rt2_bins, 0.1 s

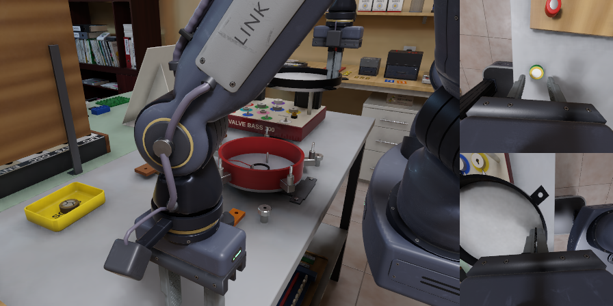R 333 -222 216, -1 -1 -100, -100 0 1, 3. L 311 429 50, 0 0 -100, 100 0 0, 46. Base. Camera 141 644 369, 45 -79 -40, -87 -50 1

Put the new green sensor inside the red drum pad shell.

0 128 128 128 128 128 128 254 128 127 128 128 128 128 149 128 128 128
